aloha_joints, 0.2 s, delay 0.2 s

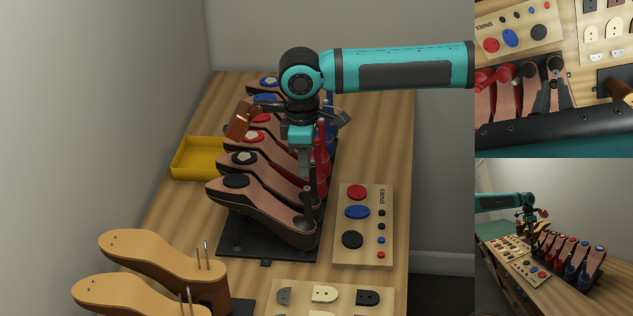R joints -16 -3 93 0 90 7, 606 153 233, 0 0 -100, -15 99 0, 14. Base. Camera 216 1468 1174, 32 -77 -55, -94 -33 -8
[-0.273, -0.049, 1.625, -0.001, 1.565, 0.120, 0.12, 0.000, 0.000, 0.000]

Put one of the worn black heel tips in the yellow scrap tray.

[-0.133, 0.103, 1.409, 0.000, 1.628, -0.385, 0.00, 0.000, 0.000, 0.000]
